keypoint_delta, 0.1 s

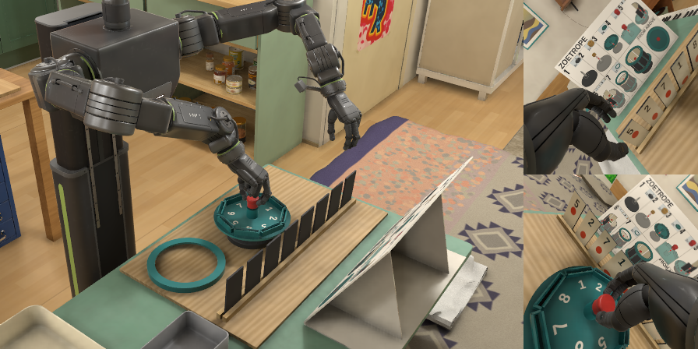R 10 830 1228, -2 100 1, 94 2 -33, 23, tips 13 21 105, 20 57 105, 5 57 106, -8 36 47, -18 35 43. L 222 747 1369, 0 100 0, -63 0 78, 40, tips 13 -13 105, 20 -65 106, 5 -65 106, -9 -34 55, -18 -33 50. Base. Camera 943, 2 53 85, 100 -4 0

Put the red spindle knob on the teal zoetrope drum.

R499501500530500508478498489t500513497i499493498m500493498r500499501l500500500 L500500500t500500500m500500500r500500500l500500500 B500500500
